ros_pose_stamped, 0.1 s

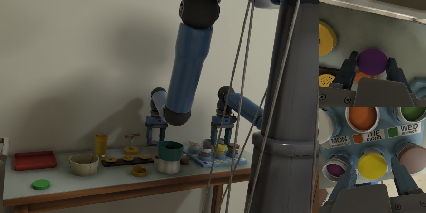R 424 -64 89, 0 0 -100, 24 -97 0, 66. L 538 213 51, 0 0 -100, 23 -97 0, 55. Base. Camera -794 512 488, 96 -22 -19, -21 -97 8
right_pose: {position: {x: 0.4240, y: -0.0642, z: 0.0891}, orientation: {x: -0.993, y: -0.119, z: 0.000, w: 0.001}}
right_gripper: {position: 0.0659}
left_pose: {position: {x: 0.5377, y: 0.2128, z: 0.0511}, orientation: {x: 0.993, y: 0.117, z: 0.001, w: 0.000}}
left_gripper: {position: 0.0548}
base: {forward: 0.0000, left: 0.0000, turn_left: 0.000}

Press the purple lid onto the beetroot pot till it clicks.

right_pose: {position: {x: 0.4364, y: -0.0738, z: 0.0978}, orientation: {x: -0.993, y: -0.119, z: 0.000, w: 0.001}}
left_pose: {position: {x: 0.5191, y: 0.1863, z: 0.0877}, orientation: {x: 0.993, y: 0.118, z: 0.000, w: 0.000}}
left_gripper: {position: 0.0452}
base: {forward: -0.0002, left: -0.0001, turn_left: 0.000}
